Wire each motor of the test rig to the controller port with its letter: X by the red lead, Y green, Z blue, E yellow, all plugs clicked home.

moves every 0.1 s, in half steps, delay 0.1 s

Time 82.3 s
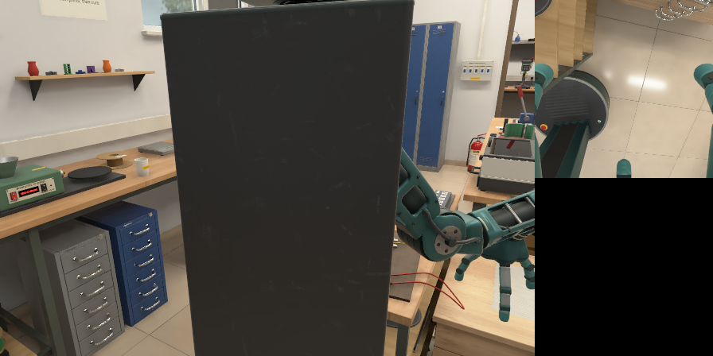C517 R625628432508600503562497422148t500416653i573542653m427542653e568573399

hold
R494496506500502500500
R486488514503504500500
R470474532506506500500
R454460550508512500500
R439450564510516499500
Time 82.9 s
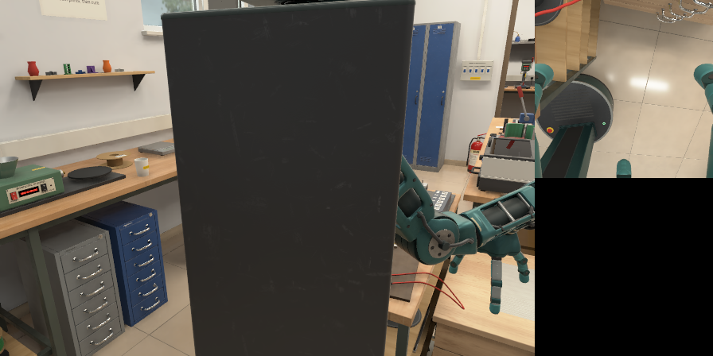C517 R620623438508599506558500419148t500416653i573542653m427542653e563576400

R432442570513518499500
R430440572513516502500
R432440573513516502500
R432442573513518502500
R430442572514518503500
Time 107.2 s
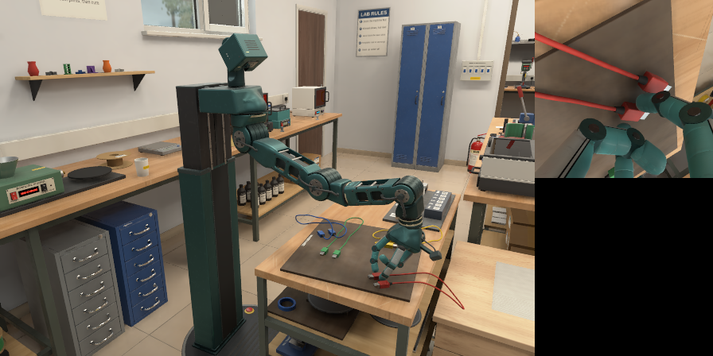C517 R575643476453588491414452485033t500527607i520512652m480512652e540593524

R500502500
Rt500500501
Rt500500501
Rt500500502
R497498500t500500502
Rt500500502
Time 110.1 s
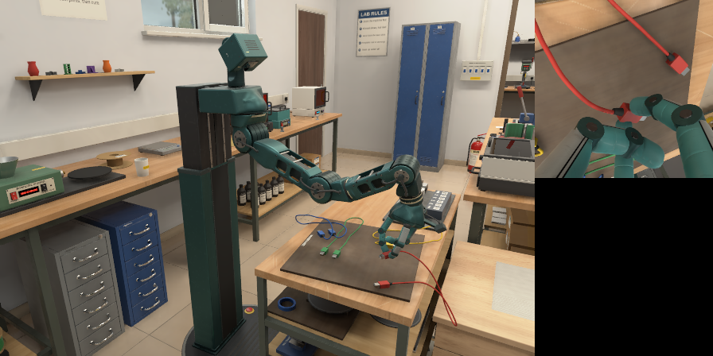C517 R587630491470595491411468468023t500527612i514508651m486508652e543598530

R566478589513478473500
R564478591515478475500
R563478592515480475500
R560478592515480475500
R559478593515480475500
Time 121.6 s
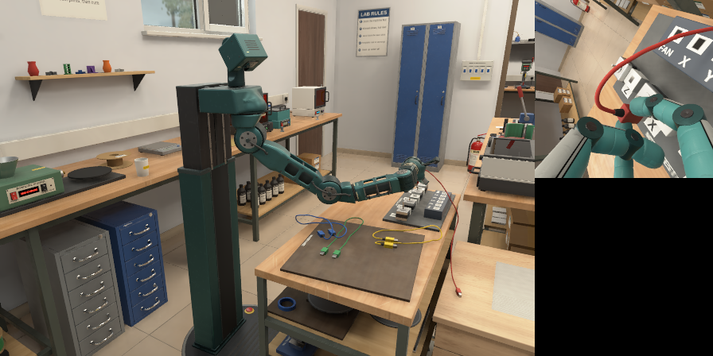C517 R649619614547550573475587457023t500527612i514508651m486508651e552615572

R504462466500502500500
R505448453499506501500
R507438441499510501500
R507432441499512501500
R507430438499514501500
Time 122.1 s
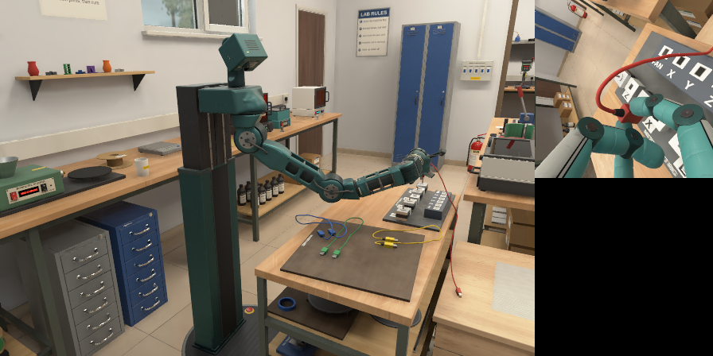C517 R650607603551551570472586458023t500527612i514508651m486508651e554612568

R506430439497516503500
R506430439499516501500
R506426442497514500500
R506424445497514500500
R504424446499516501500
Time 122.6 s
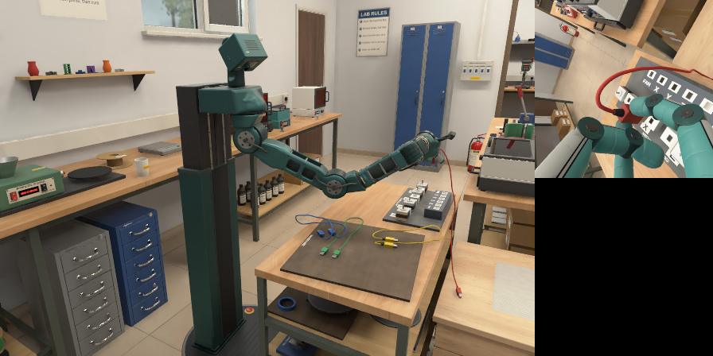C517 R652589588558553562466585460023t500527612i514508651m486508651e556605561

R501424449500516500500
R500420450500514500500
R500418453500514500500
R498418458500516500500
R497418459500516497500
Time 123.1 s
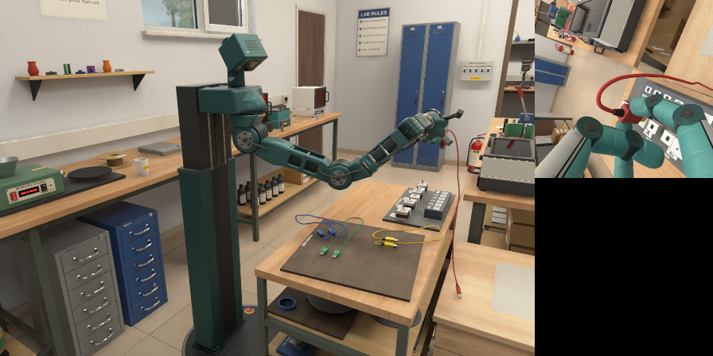C517 R653567574566553553460585465023t500527612i514508651m486508651e559593554

R495416460500516497500
R494414464500514497500
R494412467501514499500
R492412469501514499500
R492412469502514496500
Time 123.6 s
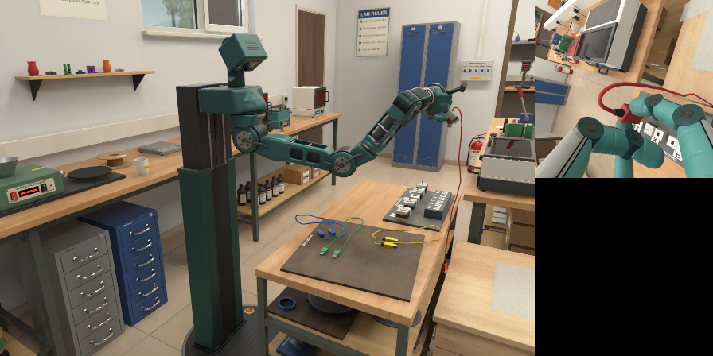C517 R652545564573551544457586471023t500527612i514508651m486508651e561580550

R492414469502514496500
R494414467501512499500
R494414467
R492414469
R492420472
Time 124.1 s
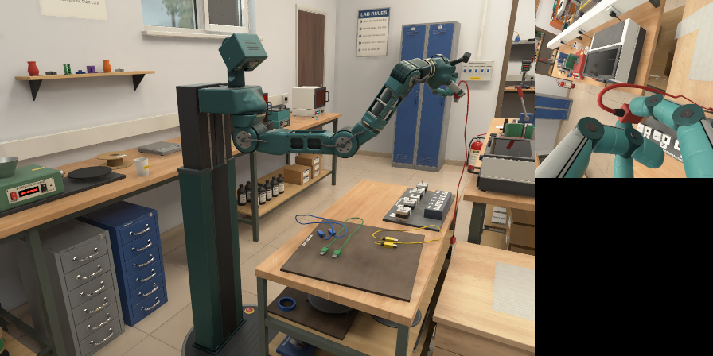C517 R650523556577550539456586475023t500527612i514508651m486508651e560561546

R494430473
R496444479
R498456483
R497472489
R499482493
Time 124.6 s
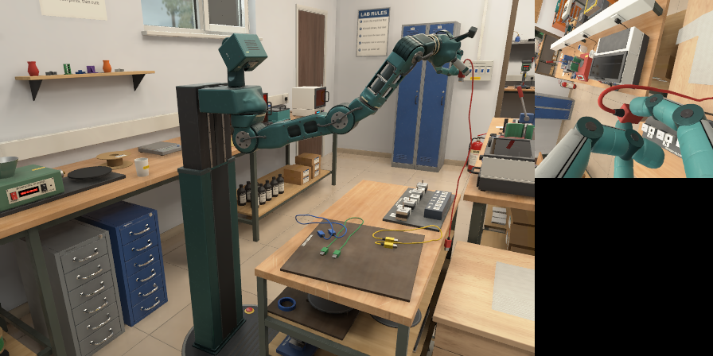C517 R649509551577550539456586475023t500527612i514508651m486508651e556544544

R500492497
hold
hold
hold
hold
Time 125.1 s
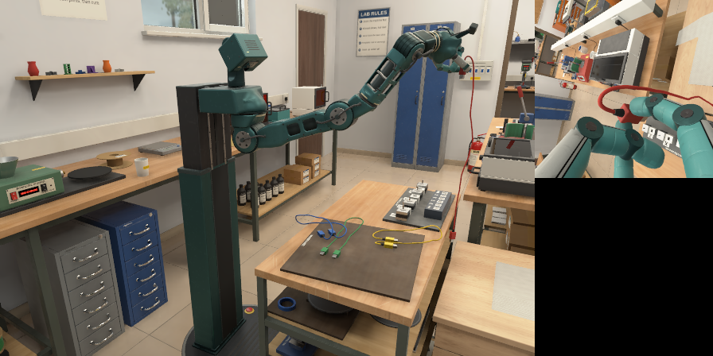C517 R649508551577550539456587475023t500527612i514508651m486508651e556543544

hold
hold
hold
hold
hold
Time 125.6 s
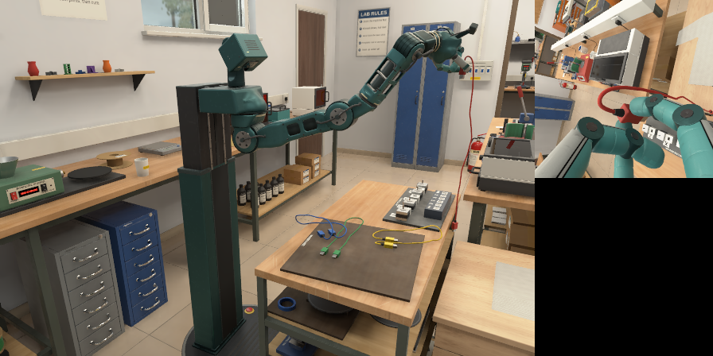C517 R649508551577550539456587475023t500527612i514508651m486508651e556543544

hold
hold
hold
hold
hold
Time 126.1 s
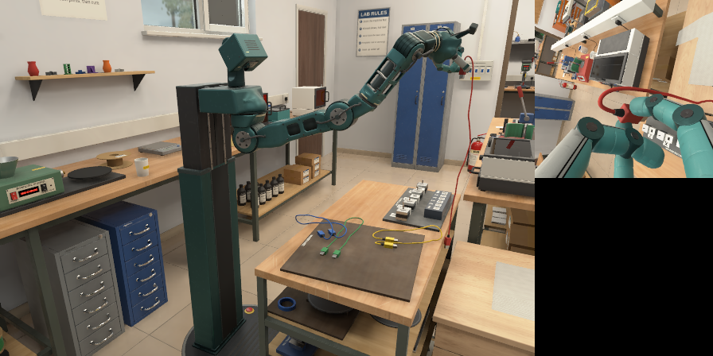C517 R649508551577550539456587475023t500527612i514508651m486508651e556543544

hold
hold
hold
hold
hold
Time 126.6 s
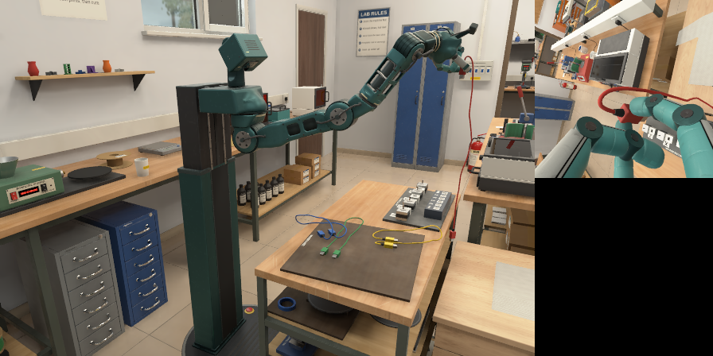C517 R649508551577550539456587475023t500527612i514508651m486508651e556543544

hold
hold
hold
hold
hold
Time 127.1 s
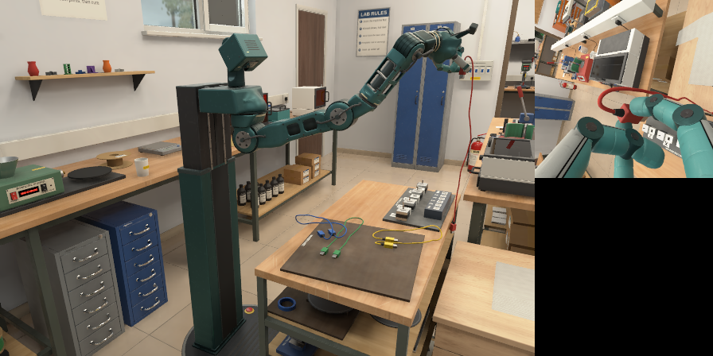C517 R649508551577550539456587475023t500527612i514508651m486508651e556543544

hold
hold
hold
hold
hold
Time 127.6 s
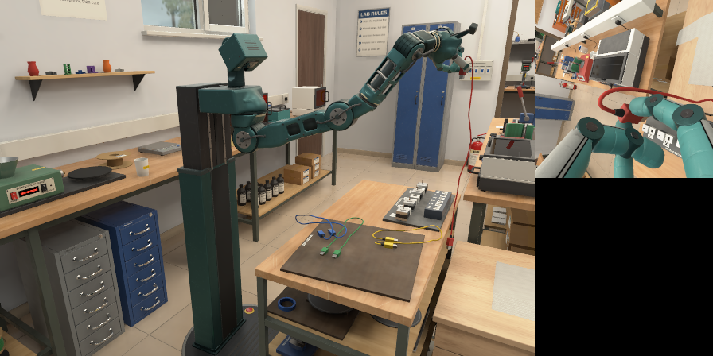C517 R649508551577550539456587475023t500527612i514508651m486508651e556543544

hold
hold
hold
hold
hold
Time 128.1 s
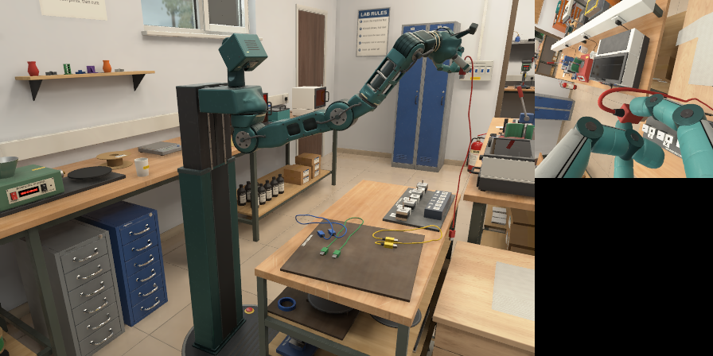C517 R649508551577550539456587475023t500527612i514508651m486508651e556543544

hold
hold
hold
hold
hold
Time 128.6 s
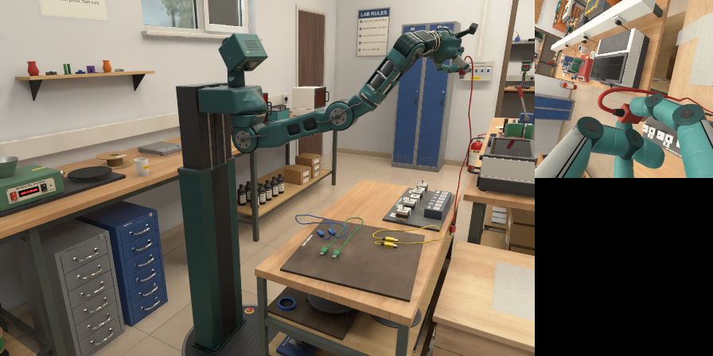C517 R649508551577550539456587475023t500527612i514508651m486508651e556543544

hold
hold
hold
hold
hold
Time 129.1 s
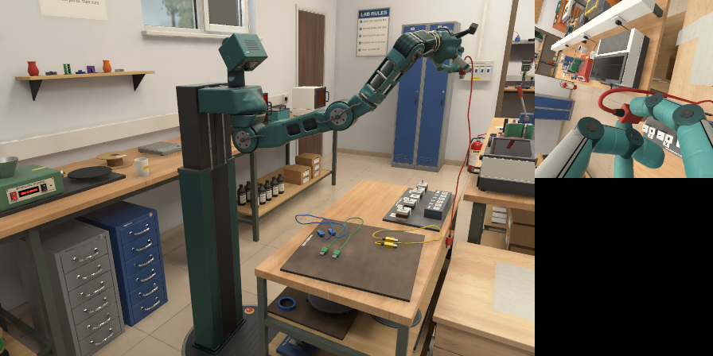C517 R649508551577550539456587475023t500527612i514508651m486508651e556543544

hold
hold
hold
hold
hold
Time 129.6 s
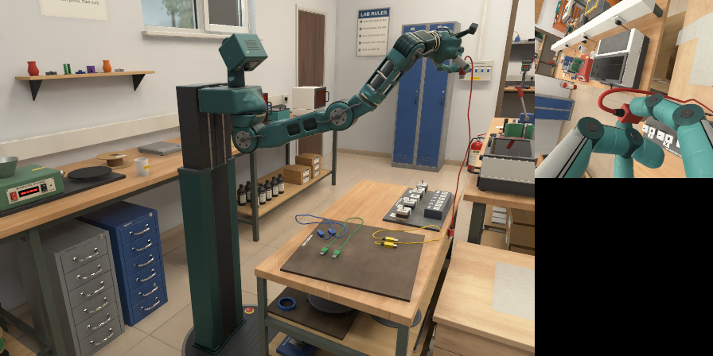C517 R649508551577550539456587475023t500527612i514508651m486508651e556543544

hold
hold
hold
hold
hold
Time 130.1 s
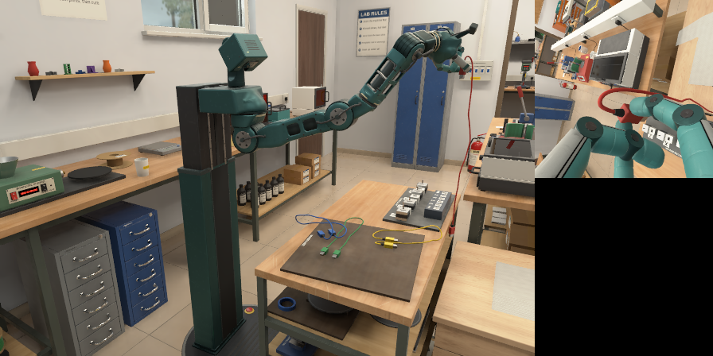C517 R649508551577550539456587475023t500527612i514508651m486508651e556543544

hold
hold
hold
hold
hold
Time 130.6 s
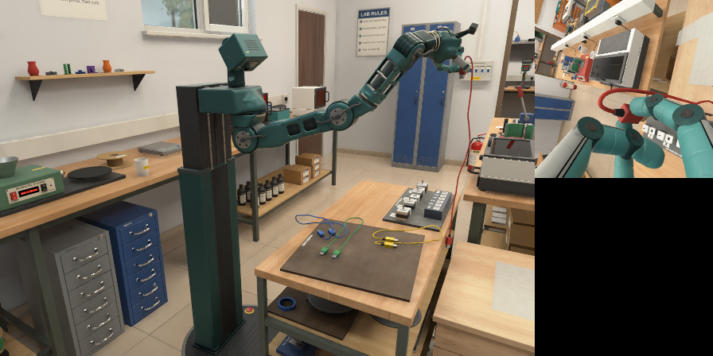C517 R649508551577550539456587475023t500527612i514508651m486508651e556543544

hold
hold
hold
hold
hold
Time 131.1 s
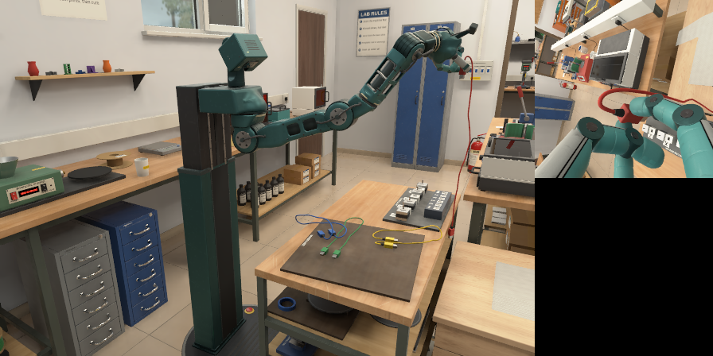C517 R649508551577550539456587475023t500527612i514508651m486508651e556543544

hold
hold
hold
hold
hold
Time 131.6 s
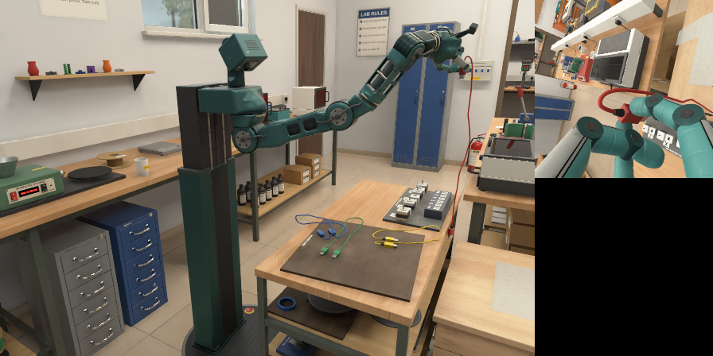C517 R649508551577550539456587475023t500527612i514508651m486508651e556543544

hold
hold
hold
hold
hold
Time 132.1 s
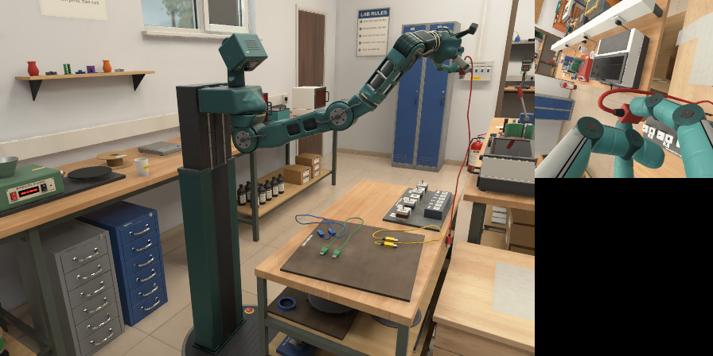C517 R649508551577550539456587475023t500527612i514508651m486508651e556543544

hold
hold
hold
hold
hold
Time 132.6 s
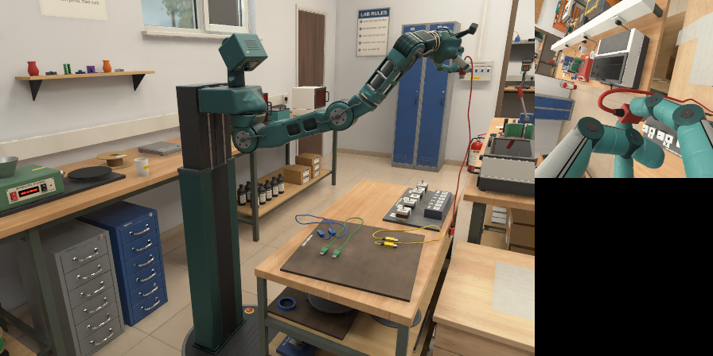C517 R649508551577550539456587475023t500527612i514508651m486508651e556543544

hold
hold
hold
hold
hold
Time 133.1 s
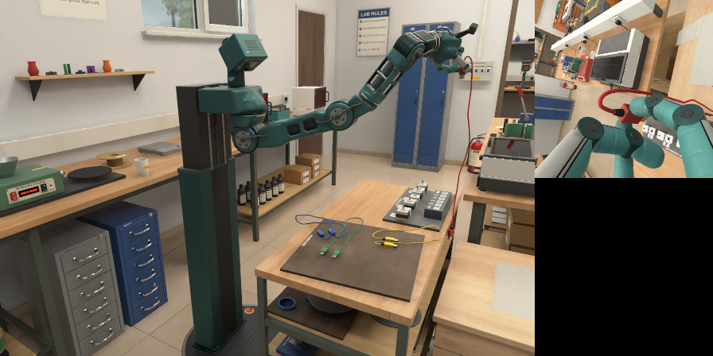C517 R649508551577550539456587475023t500527612i514508651m486508651e556543544

hold
hold
hold
hold
hold
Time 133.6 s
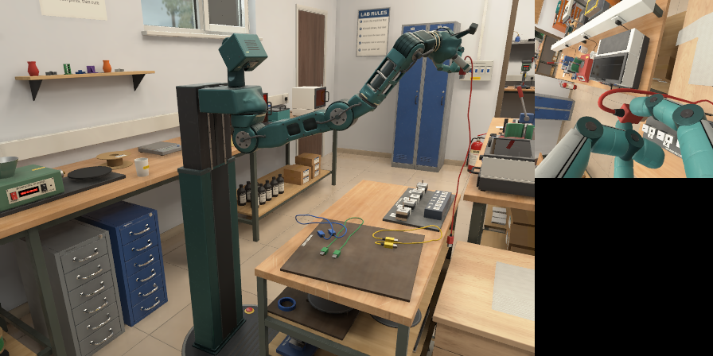C517 R649508551577550539456587475023t500527612i514508651m486508651e556543544

hold
hold
hold
hold
hold
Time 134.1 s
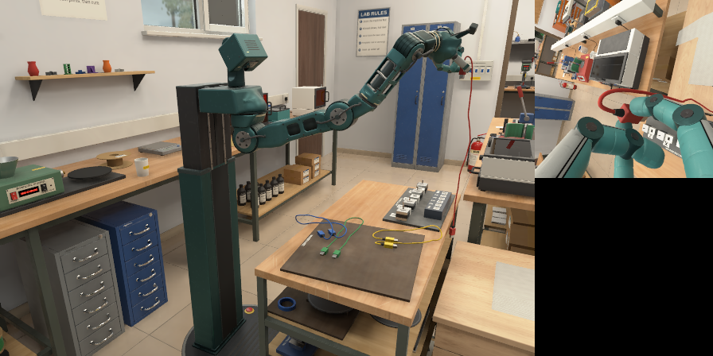C517 R649508551577550539456587475023t500527612i514508651m486508651e556543544

hold
hold
hold
hold
hold
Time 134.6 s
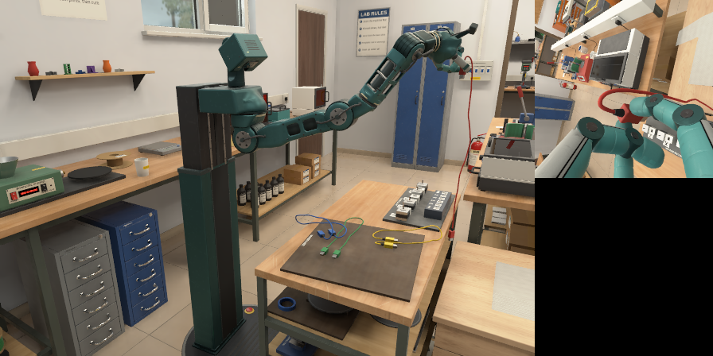C517 R649508551577550539456587475023t500527612i514508651m486508651e556543544

hold
hold
hold
hold
hold
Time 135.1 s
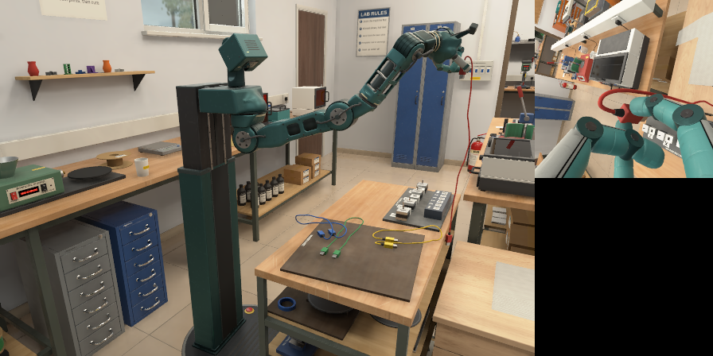C517 R649508551577550539456587475023t500527612i514508651m486508651e556543544

R497490500
R494478497501500499500
R487462493500498497500
R480452488500498497500
R472440488502498496500
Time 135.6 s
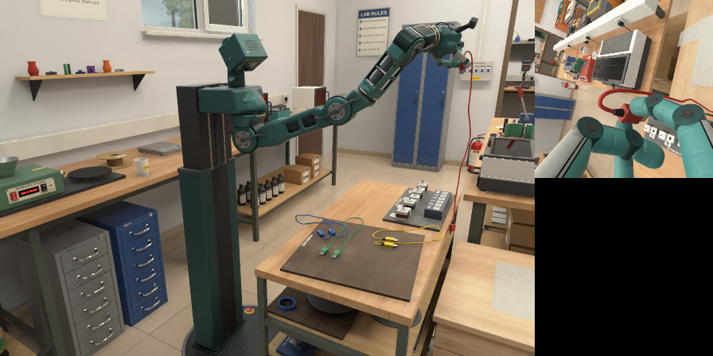C517 R648503550577549540457587475023t500527612i514508651m486508651e555539544

R466438485504498496500
R461440479504496496500
R455444476503496494500
R448456472503496494500
R441472470503496494500
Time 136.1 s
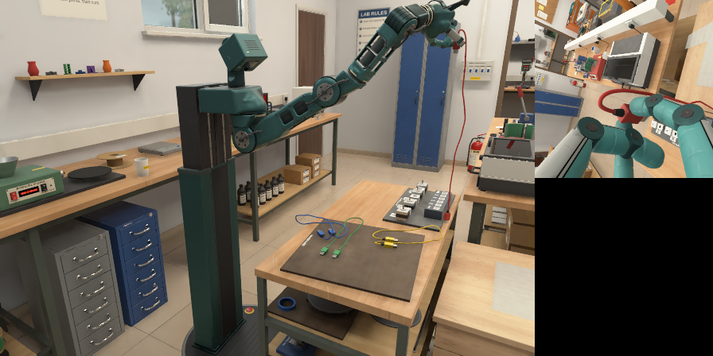C517 R637487544578544544462590477023t500527612i514508651m486508651e545524540

R436488464504496496500
R430498462506496494500
R420502460504494493500
R413504458504494493500
R406502454504494493500
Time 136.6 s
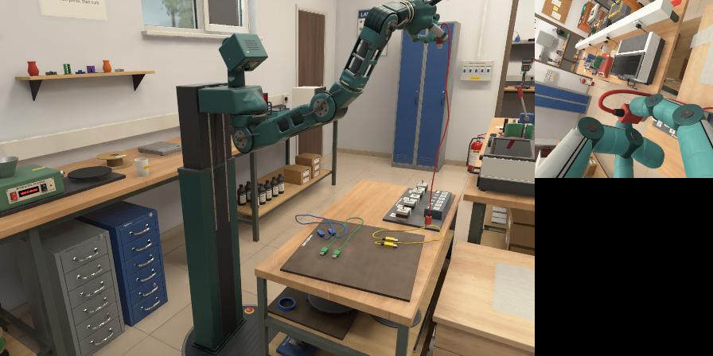C517 R618486534579538548468592479023t500527612i514508651m486508651e541536526

R401502451506494492500
R398500448506494492500
R398500448504494493500
R404500451504494493500
R409502457504494493500
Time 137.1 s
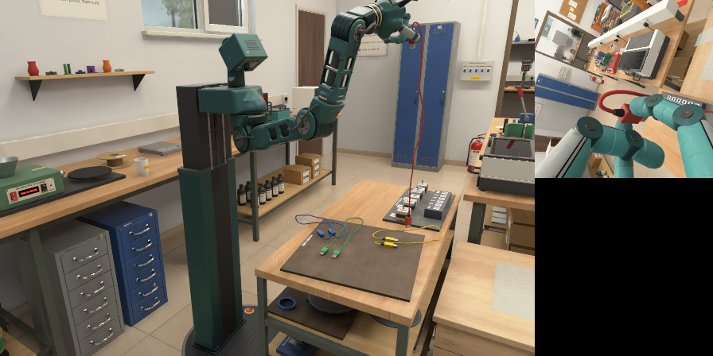C517 R593486522580531552475595482023t500527612i514508651m486508651e528545511

R418502460506494494500
R425502461506494494500
R433502464504496493500
R437502469504496493500
R444504473504496493500
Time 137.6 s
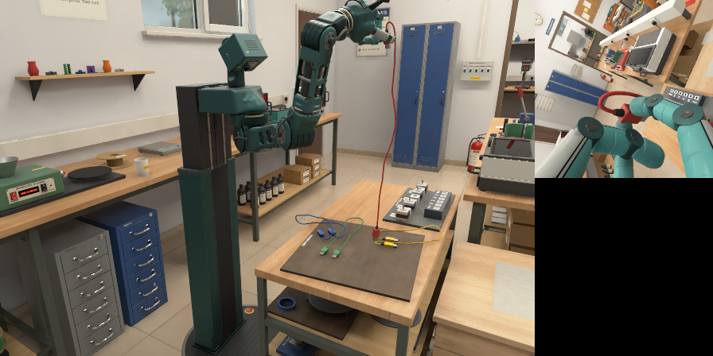C517 R574486512579523556482597485023t500527612i514508651m486508651e514549503

R452508476503496494500
R461516479503496494500
R466522482
R472528485503498497500
R478526491502498496500
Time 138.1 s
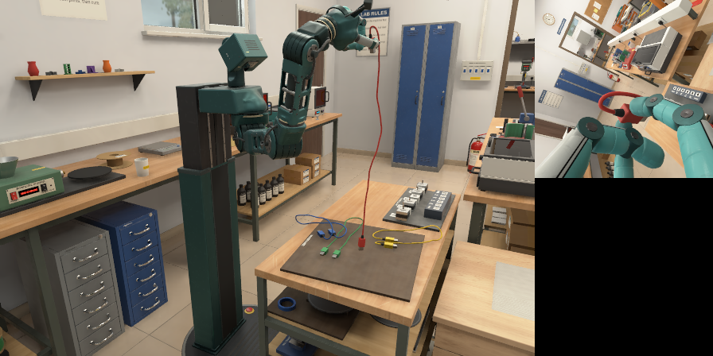C517 R564490507579519559486598487023t500527612i514508651m486508651e507555499

R485526493
R492528497
R499542501
R504558507
R511562514
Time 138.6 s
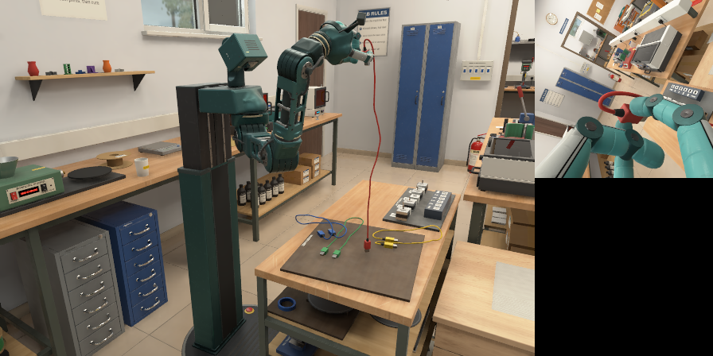C517 R561498506579517559488598488023t500527612i514508651m486508651e506563498

R516556520
R522548526
R523540530
R521530527
R516518520
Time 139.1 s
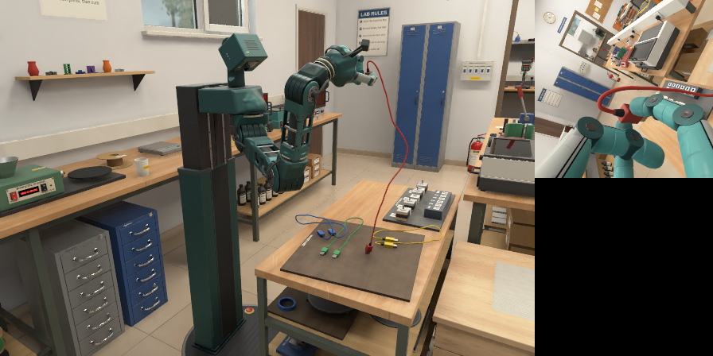C517 R566511512579517559488598488023t500528612i514508651m486508651e509578500

R510510510
R503502506
hold
hold
R508504509500498500500
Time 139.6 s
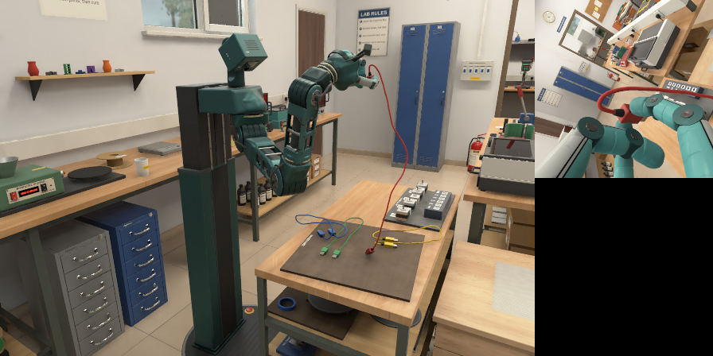C517 R568513514579517559488598488023t500527612i514508651m486508651e511581501

R516508520499498501500
R534516542496496504500
R548522559494496506500
R560528575494494506500
R564532582493492507500
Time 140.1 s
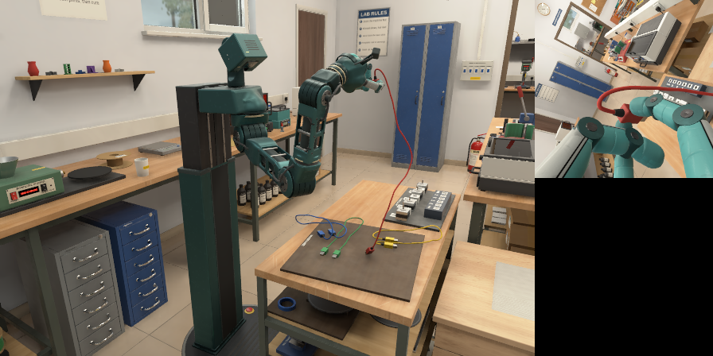C517 R577517526576522561485598484023t500527612i514508651m486508651e521584506

R566534584493492507500
R566536584493492507500
R566542581493492507500
R565546579493492507500
R563552578493492507500
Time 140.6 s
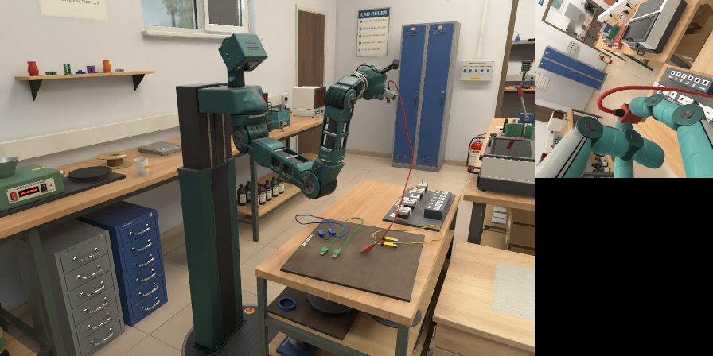C517 R594528547569530565481595476023t500527612i514508651m486508651e537590519

R562556576493492507500
R560562572493492507500
R559564571494492506500
R558566569494492506500
R556568568494490506500
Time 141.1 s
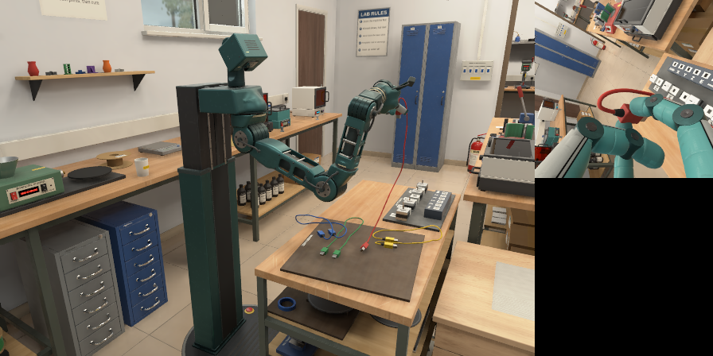C517 R609544566563538568478593469023t500527612i514508651m486508651e547599536

R556570568493490507500
R556572565493490507500
R555574564494492506500
R554576562494492506500
R552580561494490506500
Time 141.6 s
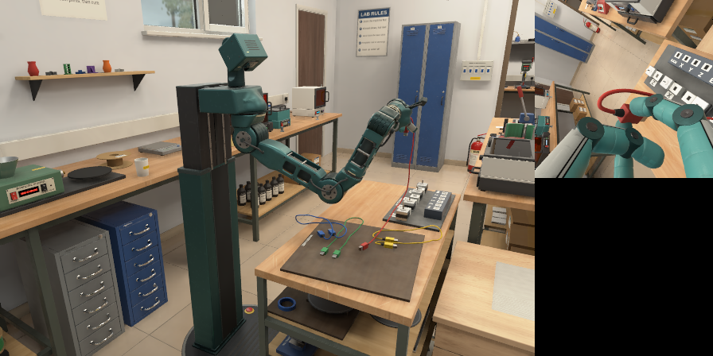C517 R621561581555544571476590463023t500527612i514508651m486508651e551605548

R550580558496490504500
R548584556497492506500
R548584556497494506500
R547586558497496503500
R545586556
